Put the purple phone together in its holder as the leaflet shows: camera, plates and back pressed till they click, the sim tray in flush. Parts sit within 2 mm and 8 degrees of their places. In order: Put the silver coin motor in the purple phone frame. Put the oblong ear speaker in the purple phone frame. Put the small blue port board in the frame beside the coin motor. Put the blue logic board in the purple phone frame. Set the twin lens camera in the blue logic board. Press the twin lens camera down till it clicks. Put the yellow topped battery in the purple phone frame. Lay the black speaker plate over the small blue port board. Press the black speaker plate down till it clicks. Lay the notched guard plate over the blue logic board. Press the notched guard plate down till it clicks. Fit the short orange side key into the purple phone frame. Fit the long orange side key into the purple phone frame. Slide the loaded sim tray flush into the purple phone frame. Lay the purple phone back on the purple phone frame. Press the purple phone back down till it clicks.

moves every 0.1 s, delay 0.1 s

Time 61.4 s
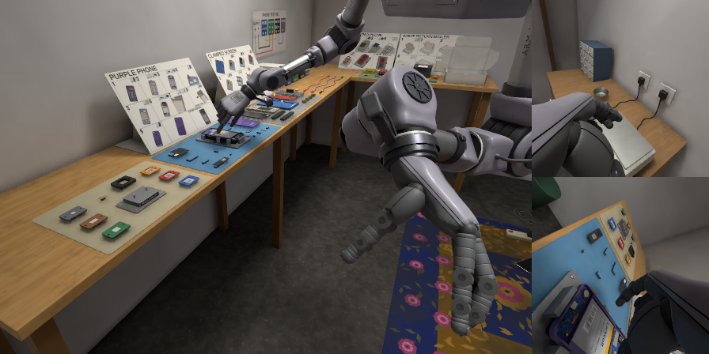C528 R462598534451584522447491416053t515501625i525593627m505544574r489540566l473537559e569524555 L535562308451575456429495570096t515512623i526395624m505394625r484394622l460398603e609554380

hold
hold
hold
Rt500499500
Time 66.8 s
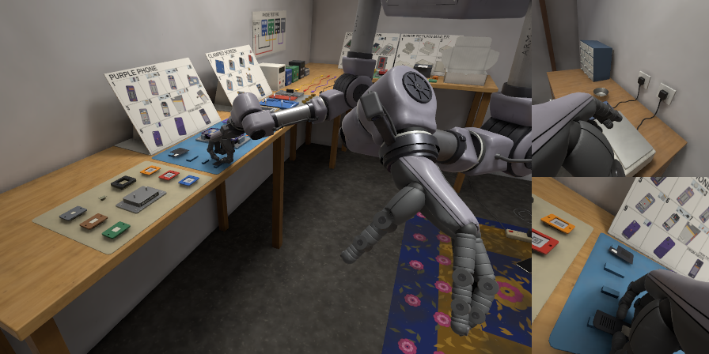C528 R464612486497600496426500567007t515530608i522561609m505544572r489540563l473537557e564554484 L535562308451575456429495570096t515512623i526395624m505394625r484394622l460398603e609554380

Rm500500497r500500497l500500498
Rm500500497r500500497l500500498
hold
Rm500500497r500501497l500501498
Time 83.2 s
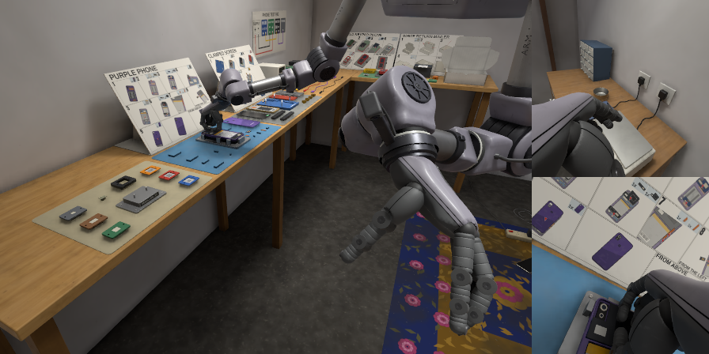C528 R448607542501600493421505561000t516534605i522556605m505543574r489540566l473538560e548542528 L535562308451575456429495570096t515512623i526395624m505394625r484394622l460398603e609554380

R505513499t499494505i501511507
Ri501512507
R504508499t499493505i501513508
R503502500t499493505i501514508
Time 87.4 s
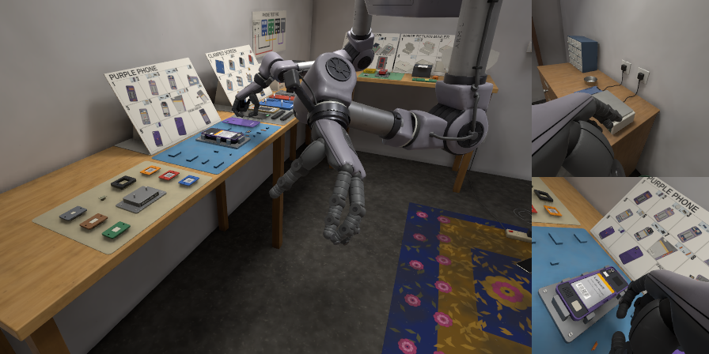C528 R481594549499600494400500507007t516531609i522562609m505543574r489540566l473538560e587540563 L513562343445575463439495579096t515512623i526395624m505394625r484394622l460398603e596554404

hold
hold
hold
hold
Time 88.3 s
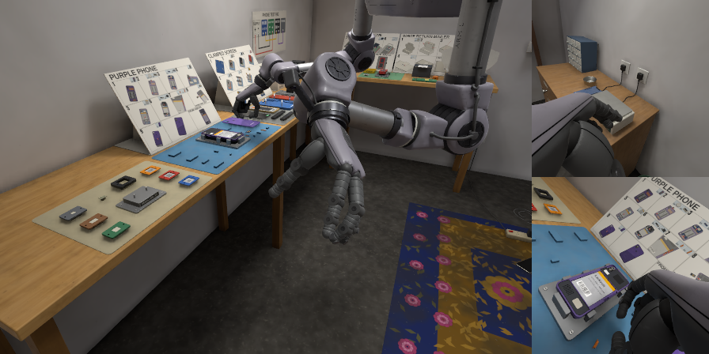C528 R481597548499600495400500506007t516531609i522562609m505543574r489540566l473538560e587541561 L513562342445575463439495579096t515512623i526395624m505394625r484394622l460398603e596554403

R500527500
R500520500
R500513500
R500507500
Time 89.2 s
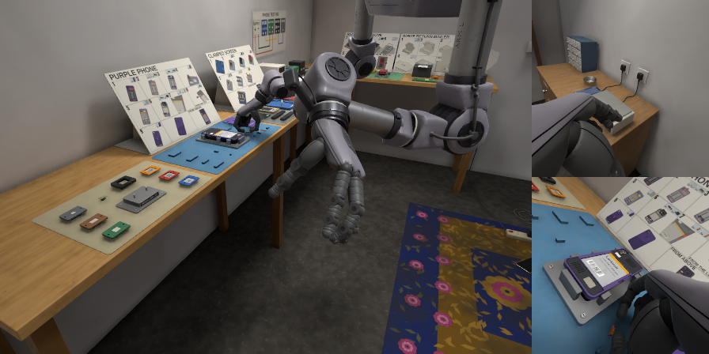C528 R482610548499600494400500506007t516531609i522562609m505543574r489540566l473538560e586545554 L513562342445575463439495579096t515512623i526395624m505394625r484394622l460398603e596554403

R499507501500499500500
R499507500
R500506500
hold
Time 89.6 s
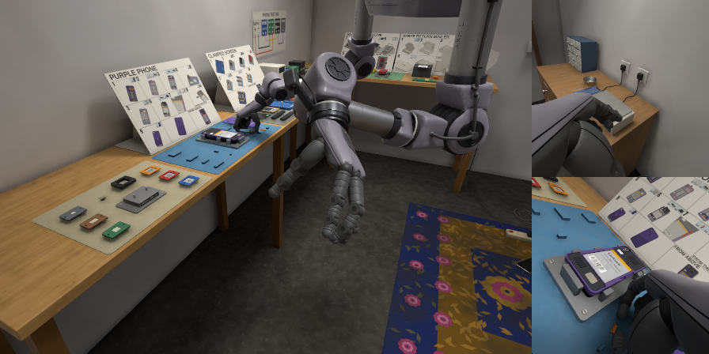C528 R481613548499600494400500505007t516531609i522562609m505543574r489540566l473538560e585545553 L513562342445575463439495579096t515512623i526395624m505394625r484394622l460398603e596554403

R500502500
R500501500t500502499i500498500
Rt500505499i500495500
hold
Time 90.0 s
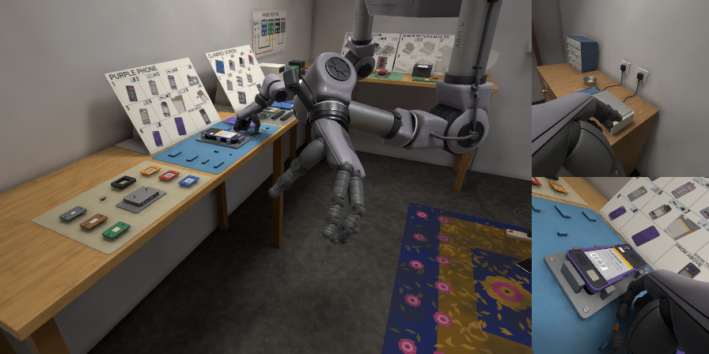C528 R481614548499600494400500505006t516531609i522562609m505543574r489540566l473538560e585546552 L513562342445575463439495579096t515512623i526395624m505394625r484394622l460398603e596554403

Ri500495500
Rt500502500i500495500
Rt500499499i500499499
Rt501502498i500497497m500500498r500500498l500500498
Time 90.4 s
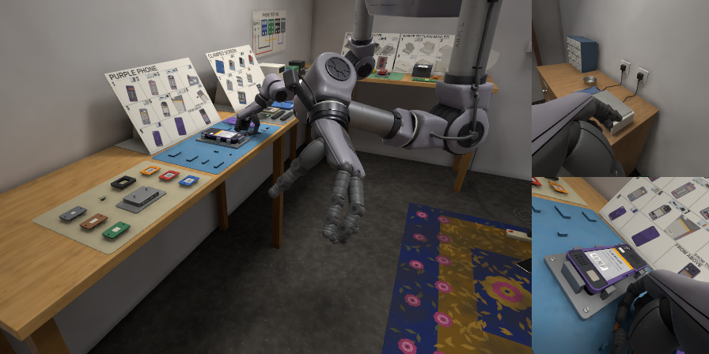C528 R481613548499600494400500505001t515535609i522557610m505543574r489540566l473538560e585546552 L513562342445575463439495579096t515512623i526395624m505394625r484394622l460398603e596554403

Rt501503498m500500497r500500497
Rt501505499i500496499m500500497r500500497l500500497
Rm500500497r500500497
Rm500500497r500500497l500500498
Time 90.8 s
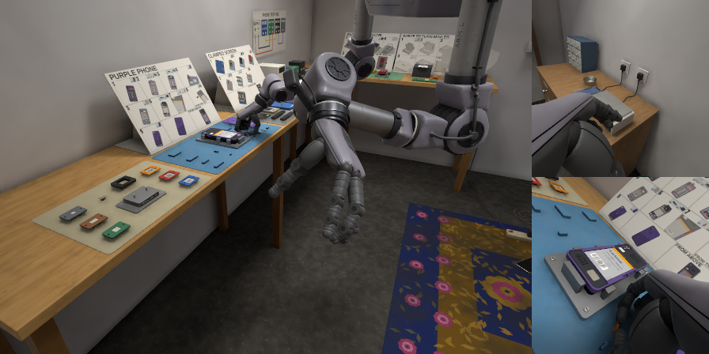C528 R481614548499600494400500505001t516534608i522556609m505543572r489540563l473538557e585546552 L513562342445575463439495579096t515512623i526395624m505394625r484394622l460398603e596554403

Ri500496498m500500497r500500497l500500498
Rm500500497r500500497l500500498
hold
R500499500m500500497r500501498l500501498
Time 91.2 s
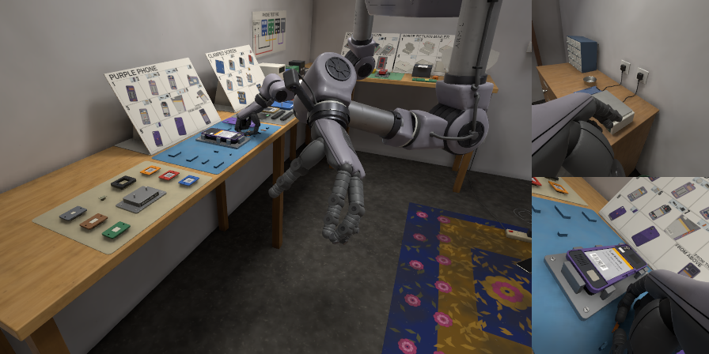C528 R481613548499600494400500505001t516534609i522556610m505544568r489540559l473538555e585546552 L513562342445575463439495579096t515512623i526395624m505394625r484394622l460398603e596554403

R501499500500501500500
R503499502500506500500
R505499504500512500500m500501499r500501499l500501499
R507500505500515500500
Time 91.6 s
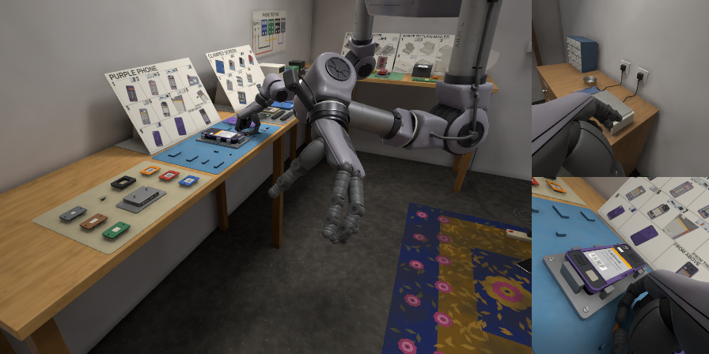C528 R482613549499600494401500511001t516534609i522556610m505544565r488541558l473539553e587546551 L513562342445575463439495579096t515512623i526395624m505394625r484394622l460398603e596554403

R507500504501515500500
R507500504501515500500
R506500504500514500500
R504501503500509500500
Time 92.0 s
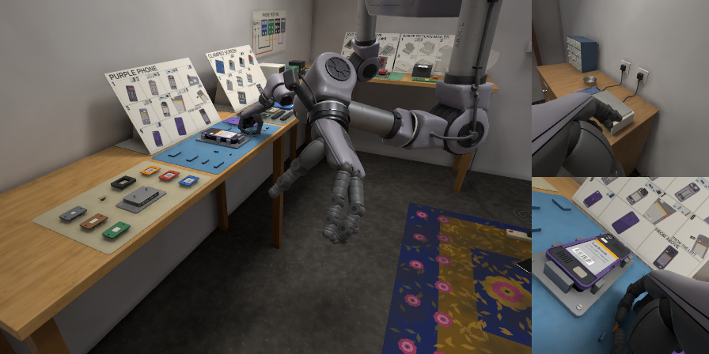C528 R485613550498600495405500530001t516534609i522556610m505544564r488542557l472540552e589547548 L513562342445575463439495579096t515512623i526395624m505394625r484394622l460398603e596554403

R502502502500504500500t500503498i500497498
Rt500501499i500499499
Rt500499500i500501500
hold
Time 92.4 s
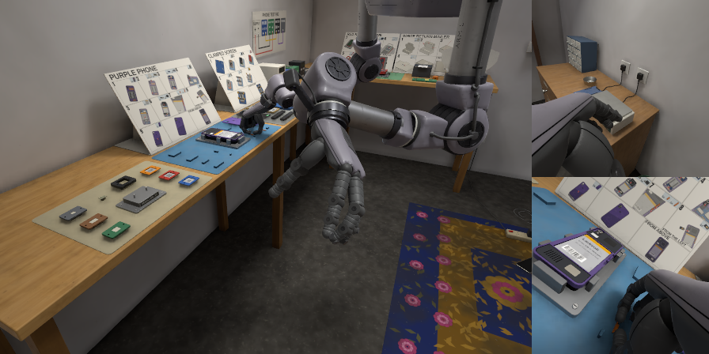C528 R486613551498600495408500538001t515534608i522556610m505544564r488542557l472540552e589547547 L513562342445575463439495579096t515512623i526395624m505394625r484394622l460398603e596554403

Rt500498500i500502500
Rt500496500i500505500m500499504r500499503l500499503
Rm500500506r500499505l500499504
Rt500498500m500500506r500498506l500499505
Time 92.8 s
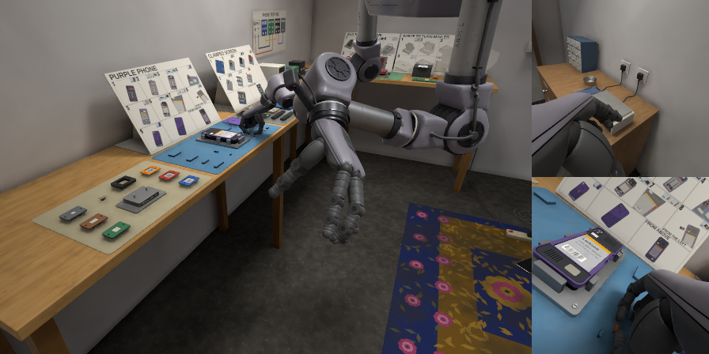C528 R486613551498600495408500538004t515532609i522559610m505544565r488542558l472539553e589547547 L513562342445575463439495579096t515512623i526395624m505394625r484394622l460398603e596554403

Rm500500505r500499505l500499504
Rm500499504r500500504l500499503
hold
hold
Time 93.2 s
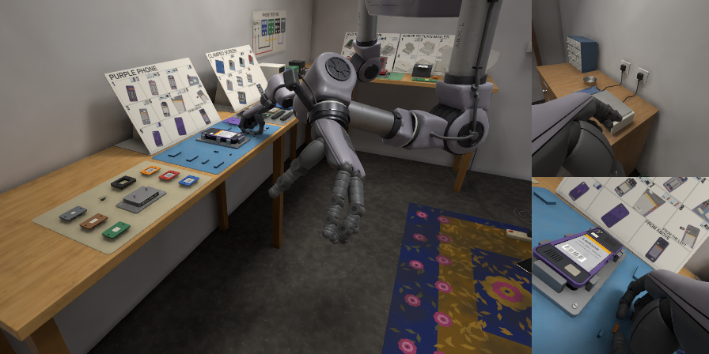C528 R486613551498600495408500538008t515530608i522562610m505544573r489540564l473538558e589547547 L513562342445575463439495579096t515512623i526395624m505394625r484394622l460398603e596554403

R500497500500496500500r500500501
R500494500500490500500
R500494500500482500500
R500496500500477500500t500502500i500498500
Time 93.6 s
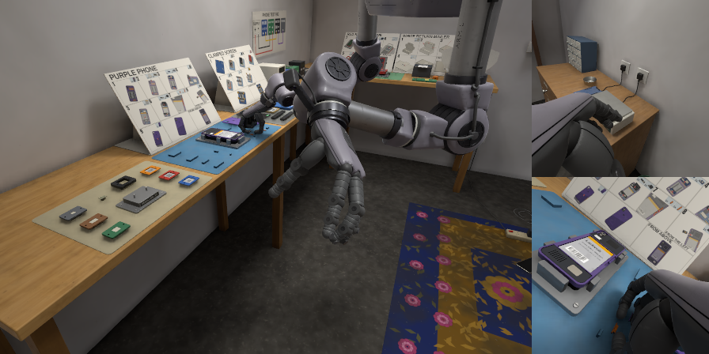C528 R486612551498600495405500532007t515530609i522562610m505543574r489540566l473538559e590546550 L513562342445575463439495579096t515512623i526395624m505394625r484394622l460398603e596554403

R499496500500474500500
R499497501500474500500t501503499i500497499m500500499r500500499
R499497501500474500500t500501500i500499500m500500501r500499500
R499497500499474500500
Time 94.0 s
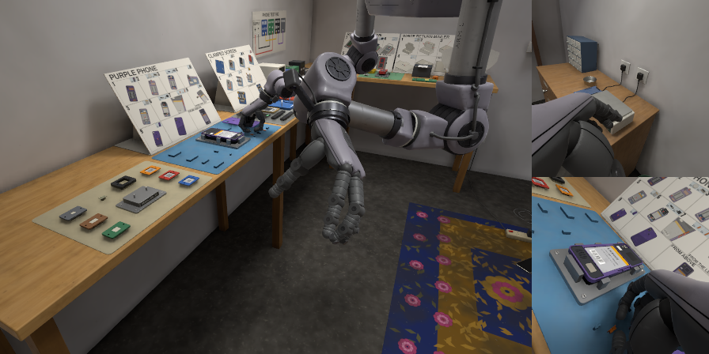C528 R486611551500600495400500496004t515532608i522560610m505543574r489540566l473538559e588541560 L513562342445575463439495579096t515512623i526395624m505394625r484394622l460398603e596554403

R497497500499474500500t500501499i500498499m500501500r500500499
R497498500500474500500t500501500i500499500m500501500r500501500
R497499500500474499500t500499500
R498500500500474499500t500502499i500498499m500500499r500500499l500500499
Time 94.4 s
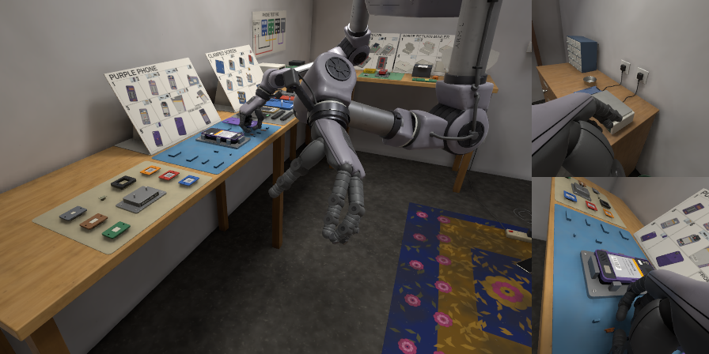C528 R485610551502600496409500459003t516533608i522558609m505544574r489540565l473538559e582535570 L513562342445575463439495579096t515512623i526395624m505394625r484394622l460398603e596554403

R496499500499474500500t500501500i500499500m500499500r500499500l500500501
R497500500499474500500i500499500
R497499500500474500500t500503499i500498499m500500498r500500499l500500499
R497499499500475500500t500500501i500499500m500501500r500500501l500500499
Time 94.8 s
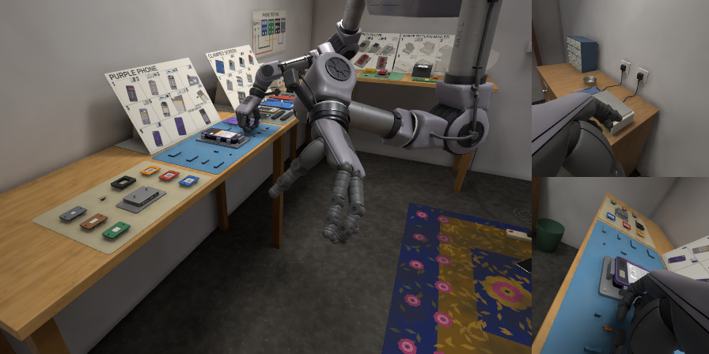C528 R484610551503600496431500428001t516534608i522557609m505543574r489540566l473538560e573533574 L513562342445575463439495579096t515512623i526395624m505394625r484394622l460398603e596554403

R498499499500484500500t500500501i500501501m500500501l500500501
Ri500502501r500500501l500500501
hold
hold
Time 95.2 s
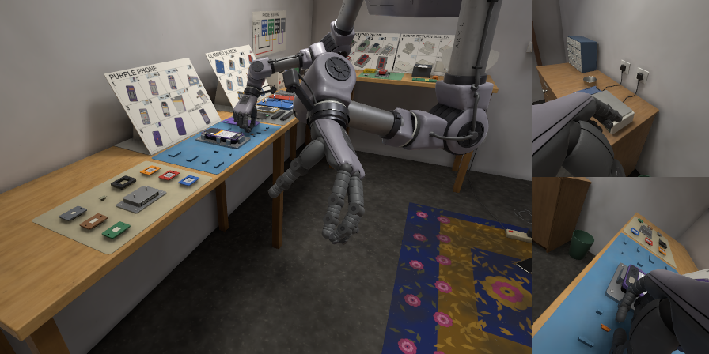C528 R483609551504600497450500413001t516535608i522557610m505543574r489540566l473538560e567534573 L513562342445575463439495579096t515512623i526395624m505394625r484394622l460398603e596554403

R503504499500499499500
R506507497
R505508497500499500500
R503508498500499500500
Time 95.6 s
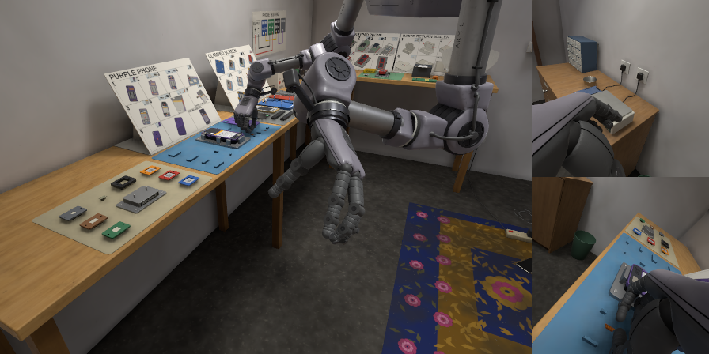C528 R484611551505600497451500413001t516535609i522558609m505543574r489540566l473538560e567534572 L513562342445575463439495579096t515512623i526395624m505394625r484394622l460398603e596554403

R501506500
R500504500
hold
hold
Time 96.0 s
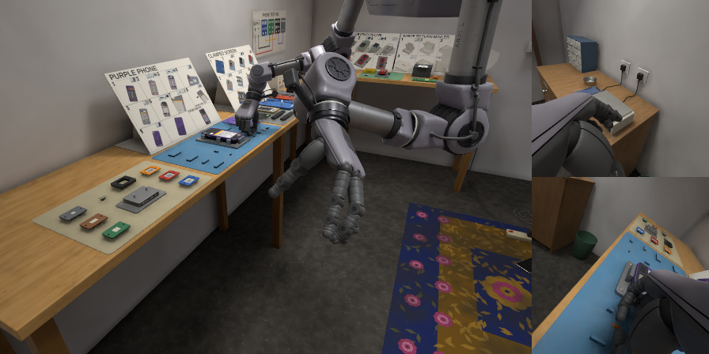C528 R485614550505600497451500413001t516535609i522558609m505543574r489540566l473538560e567536571 L513562342445575463439495579096t515512623i526395624m505394625r484394622l460398603e596554403

Rt500502500i500498500
Rt500506500i500495500
hold
Ri500495500
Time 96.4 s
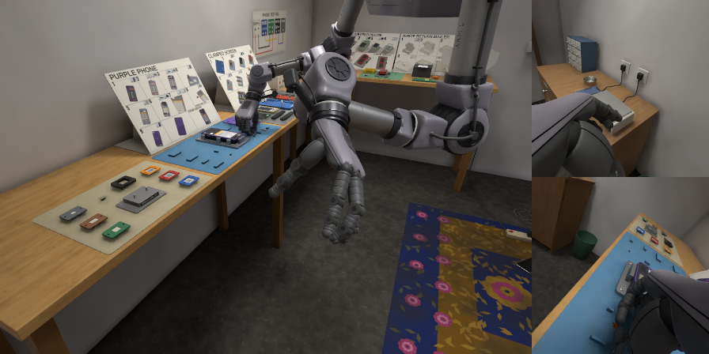C528 R485614550505600497451500413000t516538609i522555610m505543574r489540566l473538560e567536570 L513562342445575463439495579096t515512623i526395624m505394625r484394622l460398603e596554403

Rt500504500i500496500
Rt500501499i500498499m500500499
Rt501503497i500497497m500500497r500500497l500500498
hold
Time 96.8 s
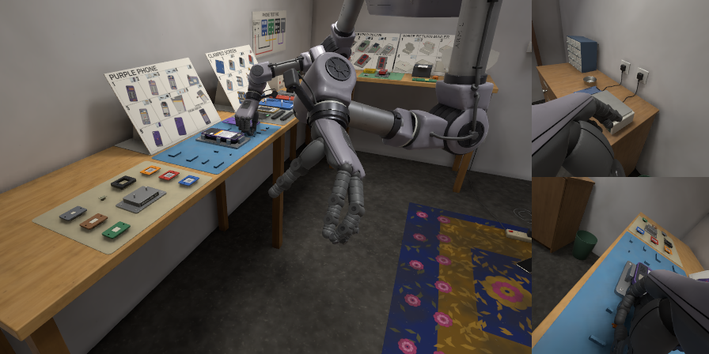C528 R485613550505600497451500413000t515540609i521553610m505543574r489540566l473538560e567536571 L513562342445575463439495579096t515512623i526395624m505394625r484394622l460398603e596554403

Rt501504498i500495498m500500497r500500497l500500497
Rm500500497r500500497
R500498500
R500496500i500496498m500500497r500501498l500500498
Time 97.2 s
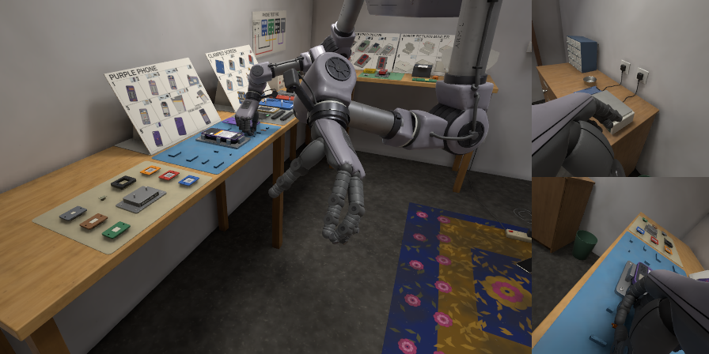C528 R485613550505600497451500413000t515539609i521552610m505543570r489540562l473538556e567536571 L513562342445575463439495579096t515512623i526395624m505394625r484394622l460398603e596554403

R500489500501501503500
R499481500502502507500
R498478499504502512500m500501498r500501498l500501499
R496479496505502516500
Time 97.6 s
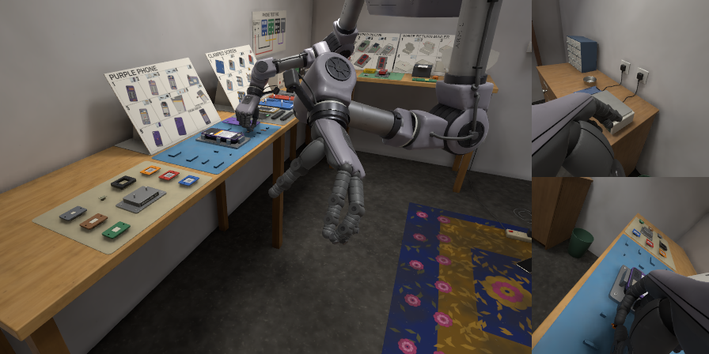C528 R485608550498600500450499413000t515539609i521552610m505543567r489541560l473538555e570533574 L513562342445575463439495579096t515512623i526395624m505394625r484394622l460398603e596554403

R491482493505502517500
R484484492504503516500
R473490490501504509500
R466498489499504501500
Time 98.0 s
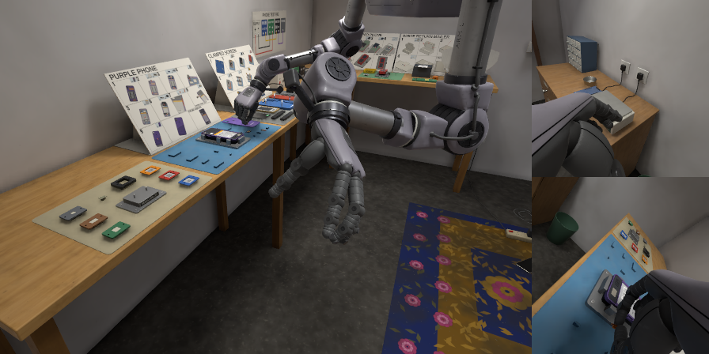C528 R479600548476597507447493415000t515539609i521552610m505544566r488542559l473539554e578530577 L513562342445575463439495579096t515512623i526395624m505394625r484394622l460398603e596554403

R466504489497504492500
R472508490496504487500
R481510493497503489500
R490511496
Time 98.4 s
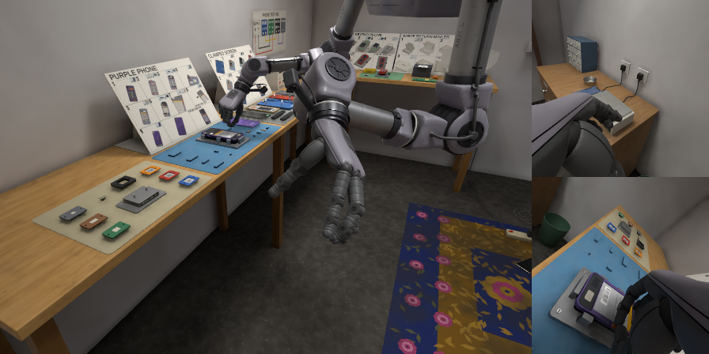C528 R466602543488599503442496419000t515539609i521552610m505544566r488542559l473539554e565539565 L513562342445575462439495579096t515512623i526395624m505394625r484394622l460398603e596554404

R497508499501501498500
hold
R499500500500500500500
R500500500
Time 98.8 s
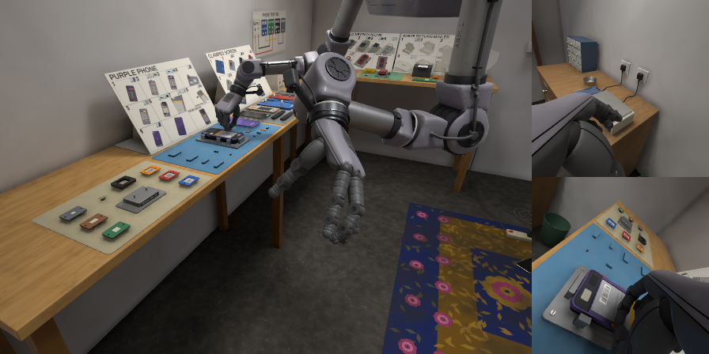C528 R464605543491600504441498419000t515539609i521552610m505544566r488542559l473539554e560542561 L513562342445575463439495579096t515512623i526395624m505394625r484394622l460398603e596554403

hold
hold
R499501500
R499502500500501500500
R499503500
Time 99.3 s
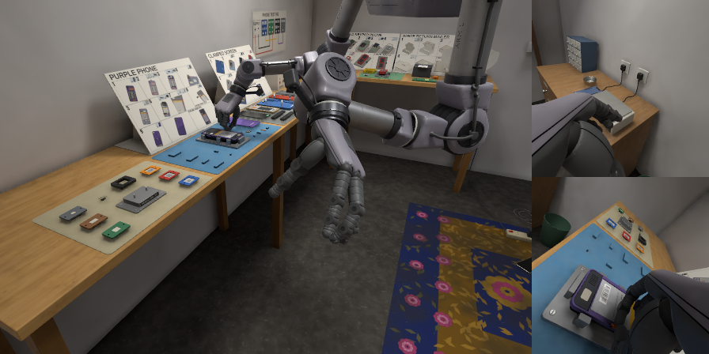C528 R464605543491599504441497419000t515539609i521552610m505544566r488542559l473539554e560542561 L513562342445575463439495579096t515512623i526395624m505394625r484394622l460398603e596554403

R500503500
R501502500
R502500499t501503499i500497498
Rt500501499i500499499
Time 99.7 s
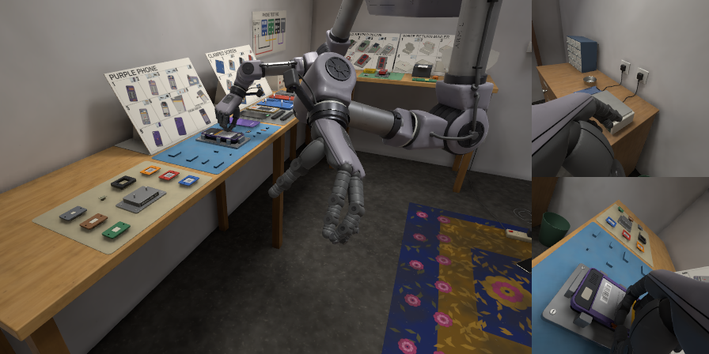C528 R464606543491599504440497420000t515539609i521552610m505544566r488542559l473539554e560542560 L513562342445575463439495579096t515512623i526395624m505394625r484394622l460398603e596554403

Rt500499500i500501500
hold
Rt500498500i500502500
Rt500497500i500504500m500499503r500499503l500499502
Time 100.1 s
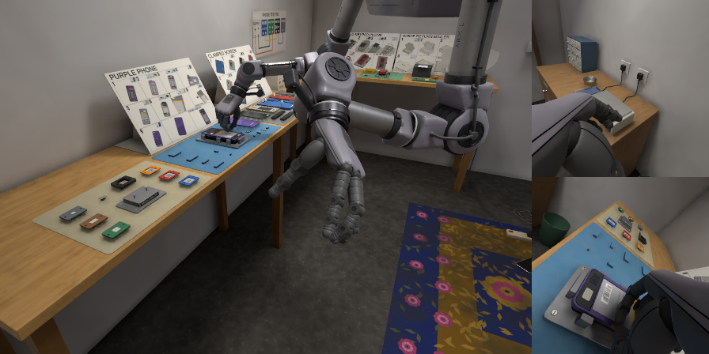C528 R465606543491599504440497420000t515538609i521553610m505544566r488542559l473539554e560542560 L513562342445575463439495579096t515512623i526395624m505394625r484394622l460398603e596554403

Rt500499500i500503500m500499505r500499505l500499504
Rm500500506r500499505l500499504
Rm500500505r500499504l500500503
hold
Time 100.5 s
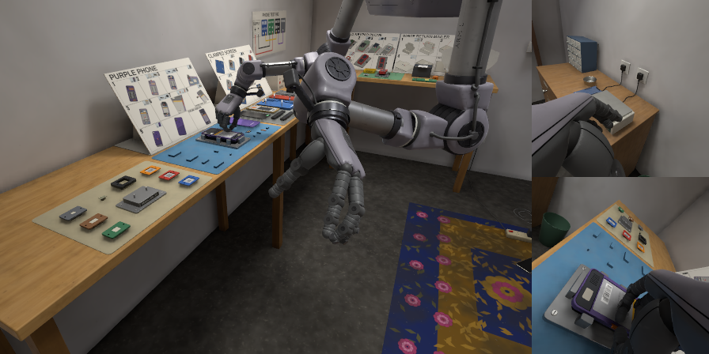C528 R465606543491600504440497420000t515537609i522556610m505544572r489540564l473537558e560542560 L513562342445575463439495579096t515512623i526395624m505394625r484394622l460398603e596554403

Rm500500502r500500502l500500501
R500499500
R499496501
R496494503
R494493505
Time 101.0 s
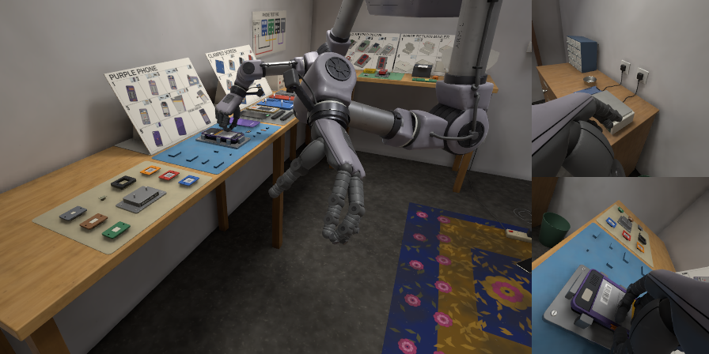C528 R464605543491600504440497420000t515537609i522556610m505544574r489540566l473537559e560542561 L513562342445575463439495579096t515512623i526395624m505394625r484394622l460398603e596554403

R495495504
hold
hold
hold
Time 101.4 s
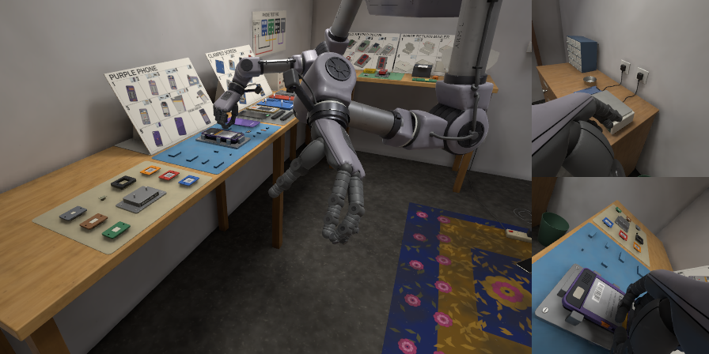C528 R463603544491599504440497420000t515537609i522556610m505544574r489540566l473537559e559541562 L513562342445575463439495579096t515512623i526395624m505394625r484394622l460398603e596554403

hold
hold
R500500499
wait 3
R504495502500498501500
R510490506500496502500
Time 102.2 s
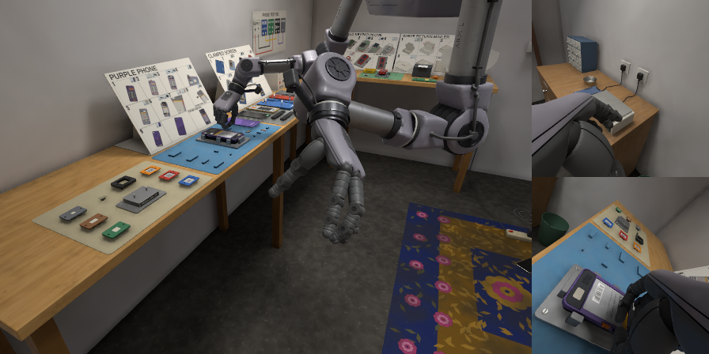C528 R463603544491600504440497420000t515537609i522556610m505544574r489540566l473537559e559541562 L513562342445575463439495579096t515512623i526395624m505394625r484394622l460398603e596554403

R519489513502494506500
R526492516504492511500t500498500i500501500
R532495519506490512500t500497500i500503500
R533497520506489508500
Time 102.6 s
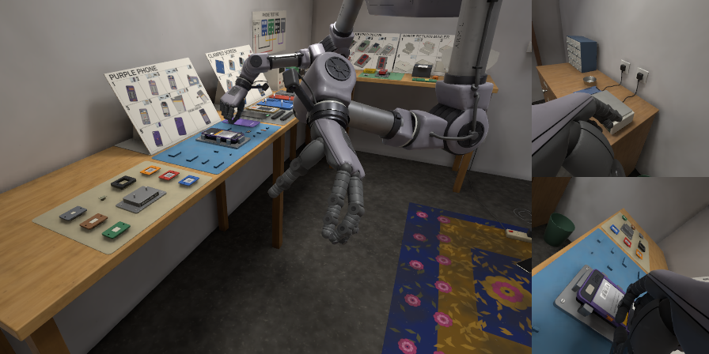C528 R471599549479598507450495414000t515536609i522557610m505544574r489540566l473537559e571531576 L513562342445575463439495579096t515512623i526395624m505394625r484394622l460398603e596554403

R535499522505488500500
R535502524503489492500
R528506521499490487500
R520510516495492484500
